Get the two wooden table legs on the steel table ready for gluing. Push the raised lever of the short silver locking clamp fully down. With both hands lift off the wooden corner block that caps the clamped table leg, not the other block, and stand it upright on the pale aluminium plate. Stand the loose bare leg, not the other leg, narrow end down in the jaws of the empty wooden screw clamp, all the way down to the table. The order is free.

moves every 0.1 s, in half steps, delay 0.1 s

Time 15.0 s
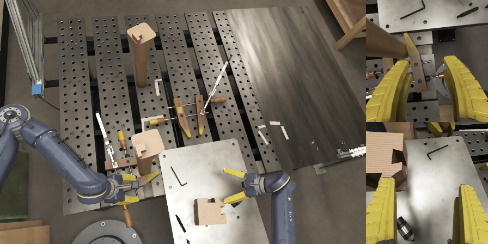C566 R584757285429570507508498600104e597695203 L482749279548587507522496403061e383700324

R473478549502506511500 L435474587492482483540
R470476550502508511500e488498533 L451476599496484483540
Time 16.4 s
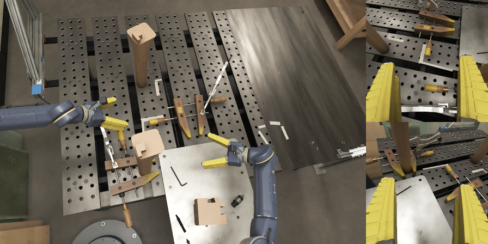C566 R559739319415547523525498597104e587698223 L466735357571562534548493413104e341703316

R458474540502506511500 L503486614513488487500e525514506
R458476540502506511500 L505486615513488487500e531514508
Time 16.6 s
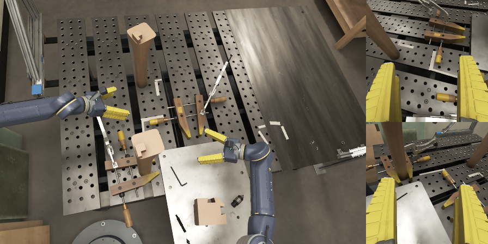C566 R555736323413543525527498596104e586699225 L467734369572557540551495414104e343704316

R459476538502508511500 L506484613513490487500e537514509
R460478536502508511500 L504486612515490488500e543512511
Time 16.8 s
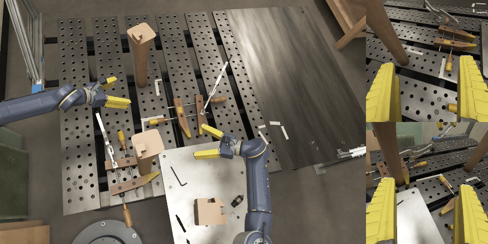C566 R551734326413541527528498596104e584700227 L467732378572553544554496416104e346705317

R464478534501506510500 L503486614515488488500e547510511
R470480528502504508500 L504486609513488487500e554508513
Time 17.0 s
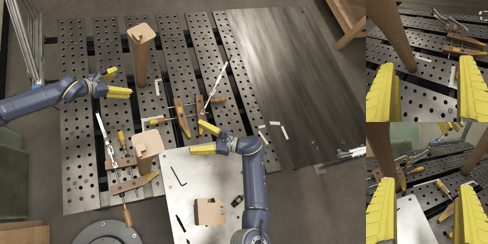C566 R546731331412536530532499595104e583701229 L467730393573546550557498418104e351706318

R475486524503504507500 L505488600512490489500
R482490517501504506500 L504490579510492492500
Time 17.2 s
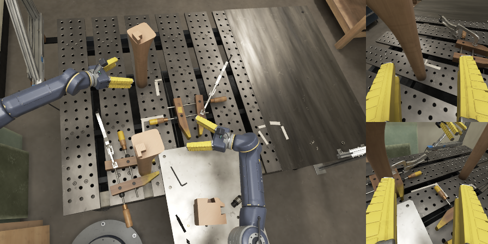C566 R542729335411533531533500594104e581701231 L467729405573541555560499420104e356706320

R486492510 L504492553506494494500
R492496505 L503496525505496496500
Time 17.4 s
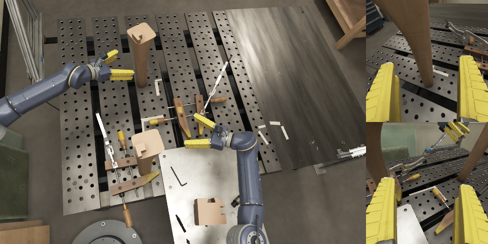C566 R540728337411531533534500594104e581702232 L467728414573536558562500422104e361706321

L504500509
L503502502500498500500
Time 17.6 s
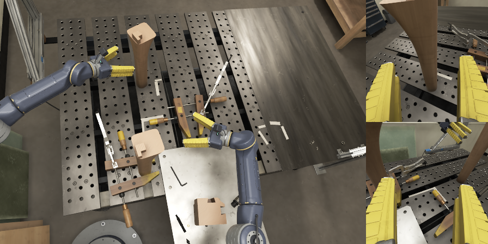C566 R539727337411531533534500594104e580702233 L467727417573535559563500422104e363706321

L503500499
R500500500
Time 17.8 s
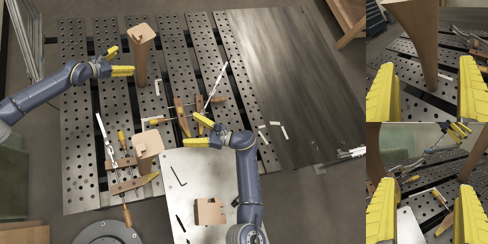C566 R539727337411531533535500594104e580702233 L467727418573534560564500423104e364707321

hold
L503500502
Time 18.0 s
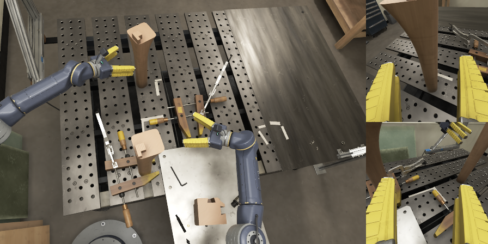C566 R539727337411531533535500594104e580702233 L468727418572534560564500423104e364707321

L514502511499500497500
L528502523500500496496
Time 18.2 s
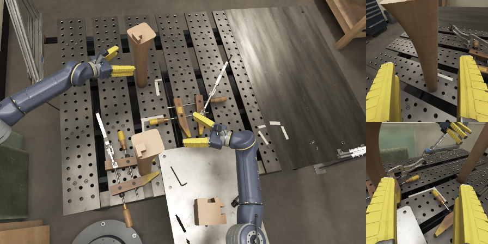C566 R539727337411531533535500594104e580702233 L468727418572534560564500423104e364707321

L544502535499500494500
L552500545498500492500
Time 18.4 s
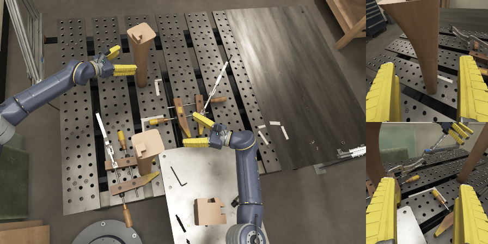C566 R539727337411531533535500594104e580702233 L470727419573534560564499423104e368707322

L552500545498500492500
L545502541499498494500
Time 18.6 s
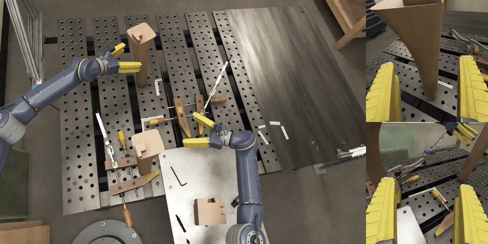C566 R539727337411531533535500594104e580702233 L475727423574532559563497423104e378707322

L538502534
L530502527499498497500
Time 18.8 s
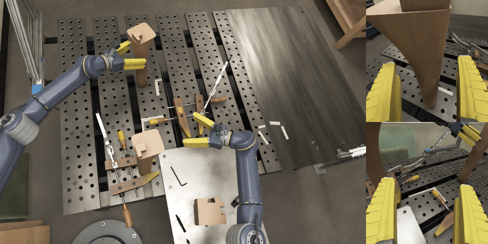C566 R539727337411531533535500594104e580702233 L481727429575530559563494423101e389707322

L519502515
hold
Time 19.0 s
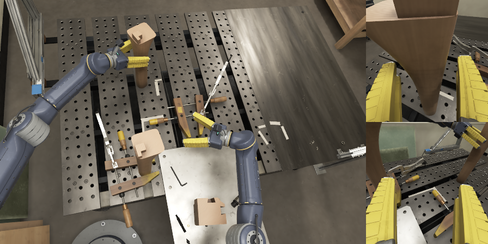C566 R539727337411531533535500594104e580702233 L484727431575530559563493423101e398706321

hold
L499500502500498500460
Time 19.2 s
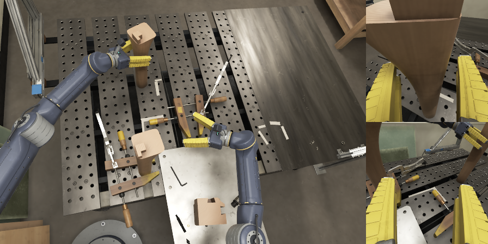C566 R539727337411531533535500594104e580702233 L485727432575529559563493423101e400706321

L499500502500500500460
L500500500500500500460
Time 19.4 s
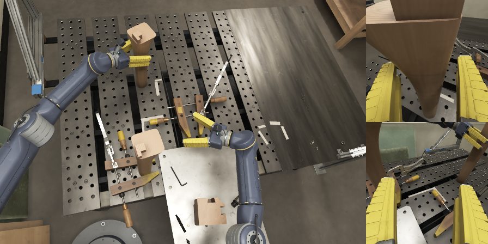C566 R539727337411531533535500594104e580702233 L485727432575529559564493423101e400706321

L500500500500500500460
L500502500500500500460
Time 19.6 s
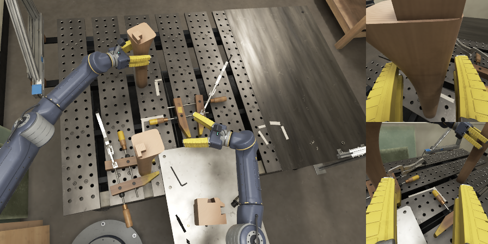C566 R539727337411531533535500594104e580702233 L485727432575529559563493423088e400706321

L500500500500500500465
L500500500
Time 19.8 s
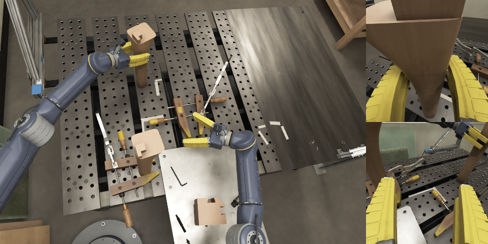C566 R539727337411531533535500594104e580702233 L485728432575529559564493423068e400706321

hold
hold
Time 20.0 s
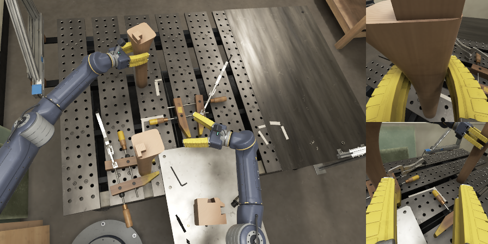C566 R539727337411531533535500594104e580702233 L485728432575529559564493423062e400706321

L500492500
L500480500
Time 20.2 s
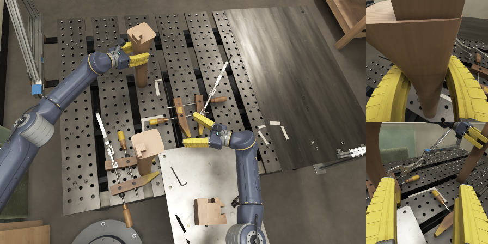C566 R539727337411531533535500594104e580702233 L485728432575529559564493423062e400706321

L500466500
L500454500
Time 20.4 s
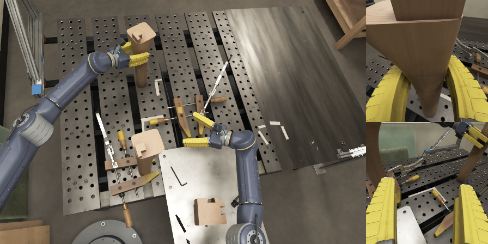C566 R539728337411531533535500594104e580702233 L485726432575530559564493423062e399705321

L501456498
L501464498503500499500
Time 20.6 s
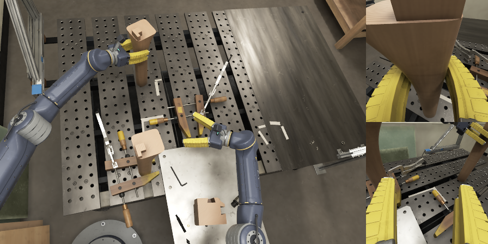C566 R539727337411531533535500594104e580702233 L485722432575530559564493423062e398703322

L498476499
hold
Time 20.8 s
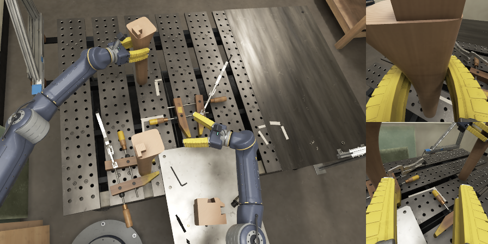C566 R539727337411531533535500594104e580702233 L485719432575529560564494423062e397701323

hold
hold
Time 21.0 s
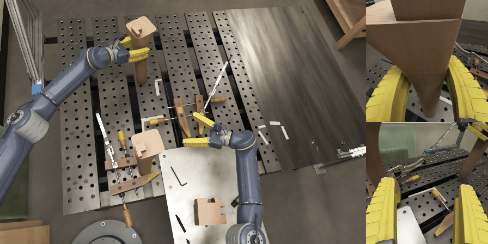C566 R539728337411531533535500594104e580702233 L485719432575529560564494423062e396701323

hold
hold
L503482488
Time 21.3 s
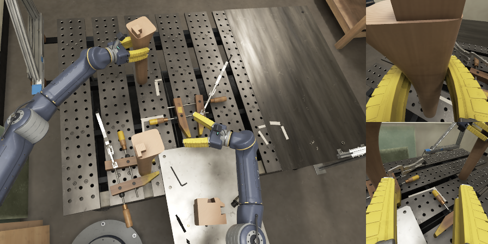C566 R539728337411531533535500594104e580702233 L485719432575529560564494423062e396701323

L509468470500504500500
L519458444500512500500
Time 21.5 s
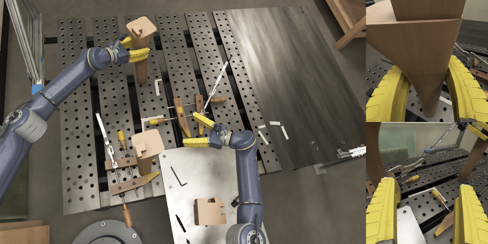C566 R539728337411531533535500594104e580702233 L486717430575529560564494423062e395701323

L526460422500522500500
L530470412501532498500
